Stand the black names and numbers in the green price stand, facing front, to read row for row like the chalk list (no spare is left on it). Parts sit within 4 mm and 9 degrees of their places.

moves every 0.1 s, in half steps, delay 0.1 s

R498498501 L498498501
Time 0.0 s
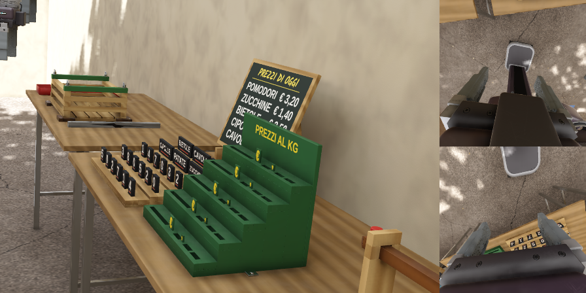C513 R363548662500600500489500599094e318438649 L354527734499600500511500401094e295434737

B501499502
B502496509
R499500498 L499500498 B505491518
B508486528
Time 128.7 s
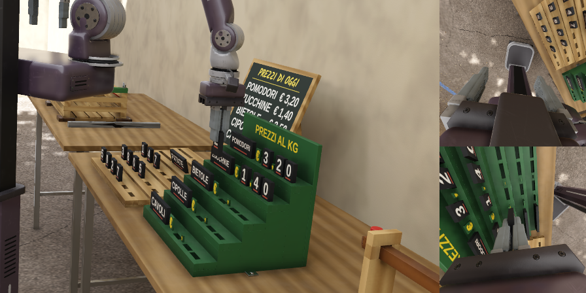C513 R509577594500600500408500461009e474458605 L376527708500600499593500463094e346434658

R522586475
R510596489
R505580496
R497554499
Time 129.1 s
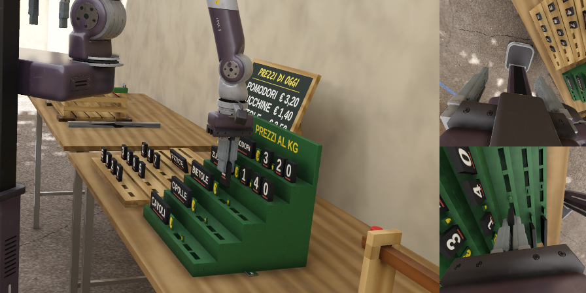C513 R513596589499600500408499461009e485472599 L377527708500600499593500463094e346434658

R496526502
R496510502
hold
hold
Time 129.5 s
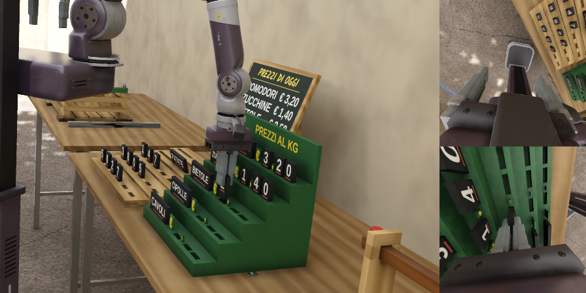C513 R513601589500600500408500461009e488478598 L376527708500600499593500463094e346434658

hold
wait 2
R497496503
hold
R498498501
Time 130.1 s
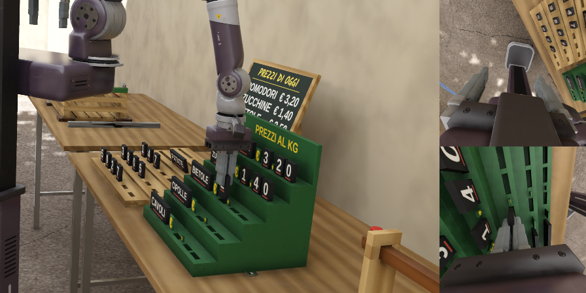C513 R513601590500600500408500461009e488478598 L376527708500600499593500463094e346434658

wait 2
R498500501
R498504501
R498508501500502500500
R498508501
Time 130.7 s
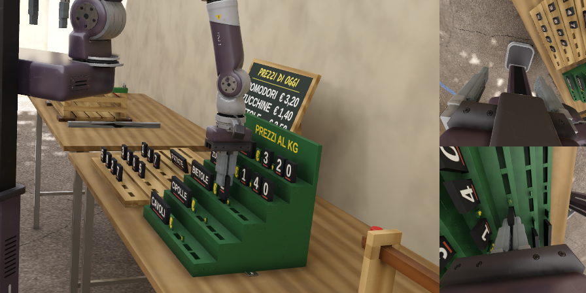C513 R513602589500600500408500461009e488478598 L376527708500600499593500463094e346434658

R497508499
R497510499
R498510501
R498508501
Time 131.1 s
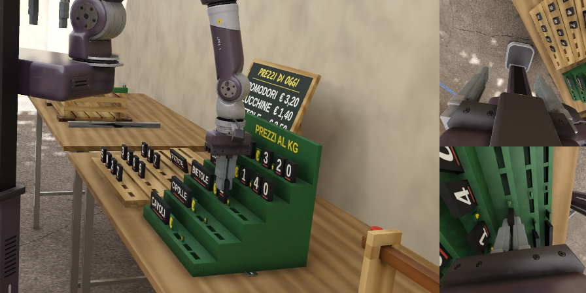C513 R512604589500600500408500462009e489480597 L376527708500600499593500463094e346434658

R498508501
R498508501
hold
hold
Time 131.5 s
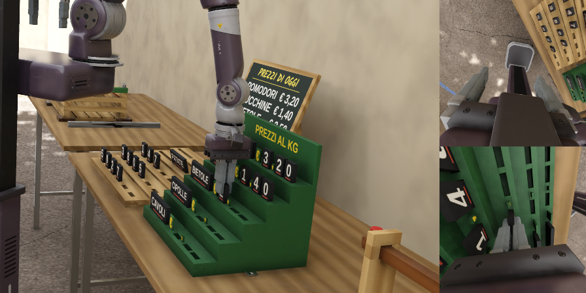C513 R512606589500600500408500462009e490482597 L376527708500600499593500463094e346434658

R500498500499500498519
hold
R498498501500500500500
hold
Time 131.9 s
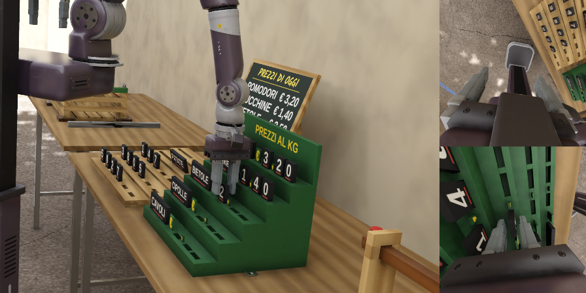C513 R513606589500600500408500462028e490482597 L376527708500600499593500463094e346434658

hold
R498496501
R498492501
R496470502
R495444504
